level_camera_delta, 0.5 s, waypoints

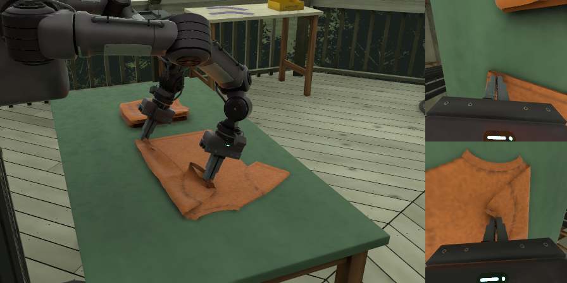R -9 623 1074, -38 91 -16, -84 -41 -36, 4. L -229 637 1366, -46 87 -20, 80 50 34, 3. Base. Camera 664, 0 43 90, 100 0 0

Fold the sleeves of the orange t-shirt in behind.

R502517501500500500501 L501504500500500500497 B500500500
